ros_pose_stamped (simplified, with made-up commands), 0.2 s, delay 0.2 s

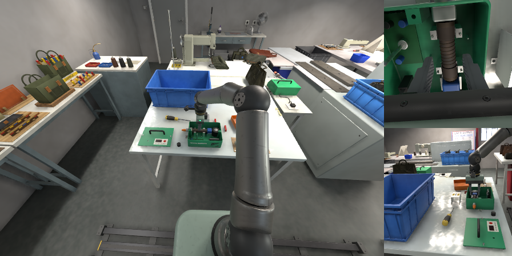R 627 115 80, 0 0 -100, 100 -3 0, 40. Base. Camera 13 152 703, 69 2 -72, 2 -100 0
pose: {position: {x: 0.6267, y: 0.1152, z: 0.0801}, orientation: {x: 0.716, y: 0.698, z: -0.001, w: 0.002}}
gripper: {position: 0.0403}
base: {forward: 0.0000, left: 0.0000, turn_left: 0.000}

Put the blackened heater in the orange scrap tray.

pose: {position: {x: 0.6264, y: 0.1152, z: 0.0390}, orientation: {x: 0.716, y: 0.698, z: 0.000, w: 0.001}}
